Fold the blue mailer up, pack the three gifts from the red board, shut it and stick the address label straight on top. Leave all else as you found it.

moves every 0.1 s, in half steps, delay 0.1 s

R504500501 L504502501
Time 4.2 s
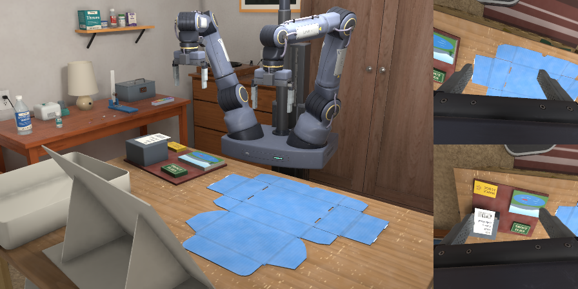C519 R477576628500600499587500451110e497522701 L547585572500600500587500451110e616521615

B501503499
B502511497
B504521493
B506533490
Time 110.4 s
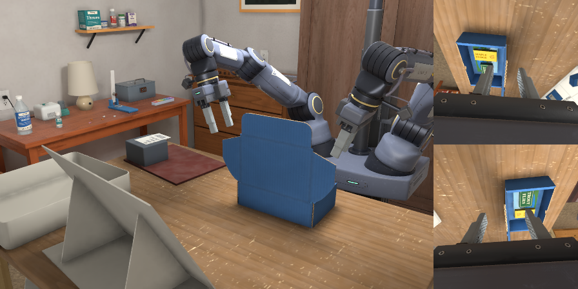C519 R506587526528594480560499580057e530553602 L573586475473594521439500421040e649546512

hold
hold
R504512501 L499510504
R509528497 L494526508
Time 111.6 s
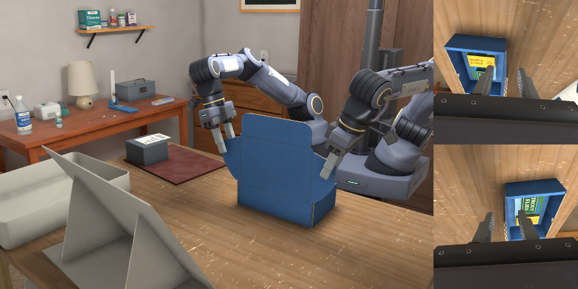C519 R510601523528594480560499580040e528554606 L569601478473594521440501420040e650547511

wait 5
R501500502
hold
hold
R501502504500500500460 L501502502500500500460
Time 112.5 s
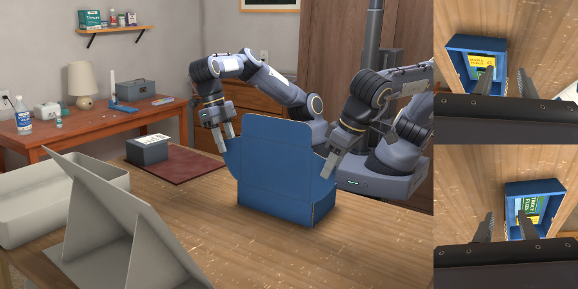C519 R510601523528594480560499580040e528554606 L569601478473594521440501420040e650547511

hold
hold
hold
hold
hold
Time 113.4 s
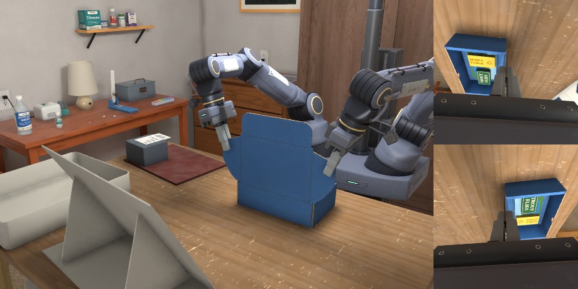C519 R510601524527594479562499578002e527553607 L569601478473594521442501419002e650547511

R520502514498558501500 L510502522500444500500
R523502513500568500500 L509502527500434500500
R525502513500572500500 L506502530500426500500
R529502509500576500500 L502500531500424500500
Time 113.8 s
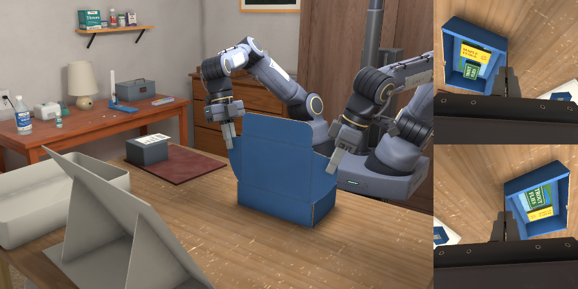C519 R513601526517594470587500549002e531544618 L571601482467594508476500403002e657539518

R530500507500578500500 L499500530500424500500
R530502502500576500500 L495502529500424500500
R532502500498576501500 L491502530498422501500
R531502498496574501500 L491502529499426503500
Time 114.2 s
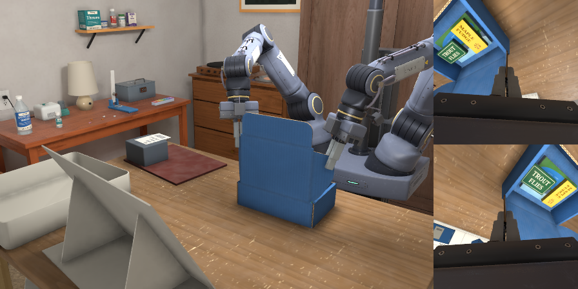C519 R519601528498594465600500495002e541534623 L571601488467594489531500405002e659531529

R528502497496570501500 L490502527497430503500
R525504498492560503500 L491504524496440506500
R522508503487546506500 L495508523491452511500
R520512510479530513500 L503512522484470516500
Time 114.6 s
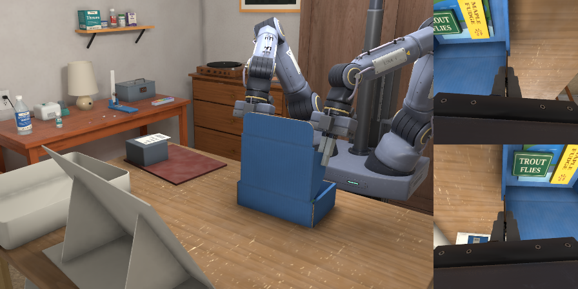C519 R524602527480592467585500448002e550529621 L569602493474592472573500432002e654526537

R518516517475514519500 L511516521475486521500
R518520521470504523500 L518520521472496522500
R517524524468502525500 L520524521468498524500
R514526523470502523500 L520526521470498523500
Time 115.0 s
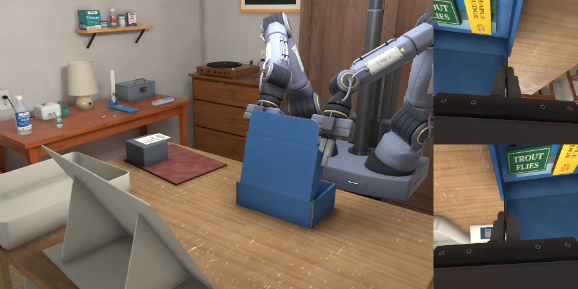C519 R528605530464582455578499437002e557524627 L570605498466582454581501442002e657523544

R513524519475502519500 L517526518475498519500
R510524516477502518500 L513524514479498518500
R508522512479502518500 L512522511478498516500
R507526515475502519500e480508484 L512526511475498519500
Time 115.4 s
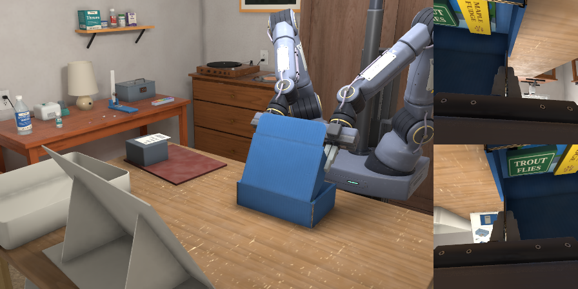C519 R531609534453565440578499438002e563522628 L573609502455566439581502442002e657521551

R506530513472502522500e462518469 L512530511472498522500
R506528511475502519500e466520461 L508528510475498521500
R504520507479502513500 L504520507482498517500
R503512503488502508500 L504512505491498510500
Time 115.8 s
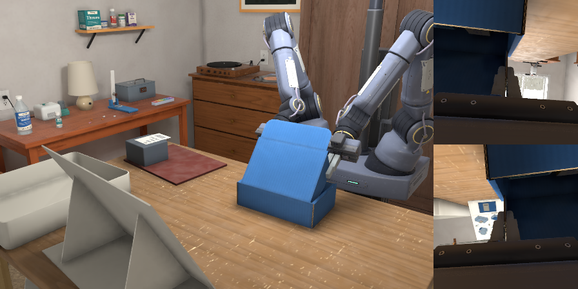C519 R533615536446546430579498438002e557525622 L575614504447546429581502441002e648523550

hold
hold
hold
hold
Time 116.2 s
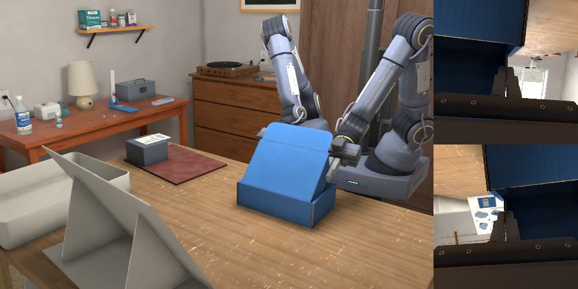C519 R533616536444541428578498438002e555527618 L575616504446541427581502442002e644524549

hold
R500502500
hold
R500502500
hold
L501502502
R500502500500502500524
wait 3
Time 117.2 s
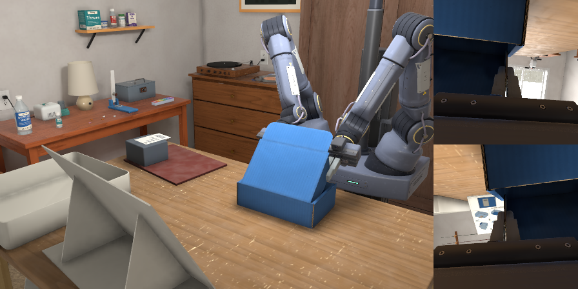C519 R533616536444540428578497438002e555527618 L575616504446541426581502442002e644524549

hold
hold
R503502503
R512494517
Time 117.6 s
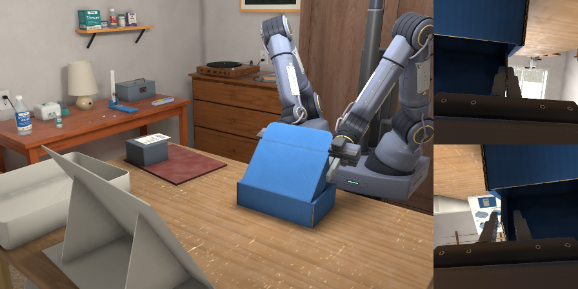C519 R533616536443540428578497437026e555527618 L575616504446541426581502442002e644524549

R526484533
R536470555507498496500
R538460574516498492500
R529458568520498489500
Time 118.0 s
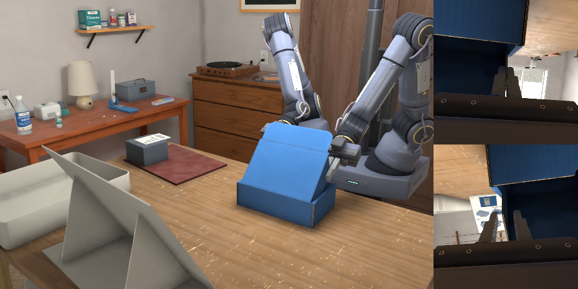C519 R537612542444542429578498438026e558524626 L575616504446541427581502442002e644524549

R520462548523498486500
R515462533524498483500
R514458523522498484500
R513454513522498484500
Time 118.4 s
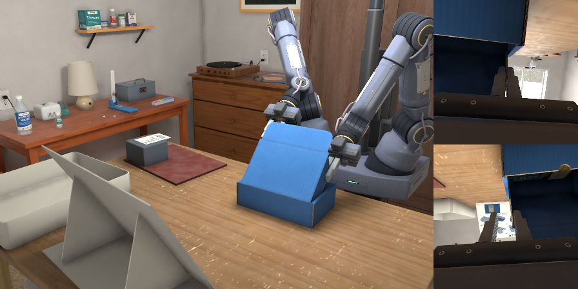C519 R542603554450558436579500438026e566521652 L575616505446541427581502442002e644524549

R512452504523500482500
R515450499525500481500
R520448478526498478500
R526450451528498478500
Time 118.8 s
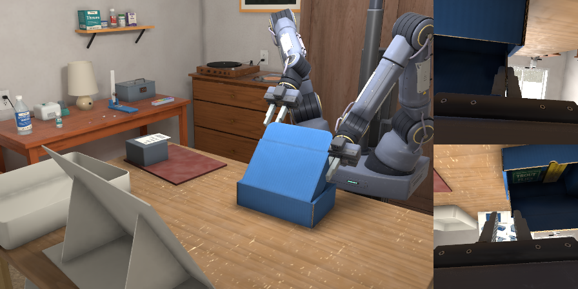C519 R544592555458573446579500438026e567523659 L575616505446541427581502442002e644524549

R529460425525498481500
R531474409522500484500
R533494421518500485500
R535512442516500486500
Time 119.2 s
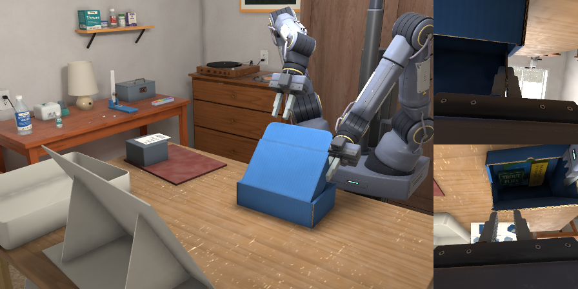C519 R549583541470587461579500439026e565521641 L575616505446541427581502442002e644524549

R530520471511500490500
R522522497505500496500
R517522518499500503500
R517526524492500507500
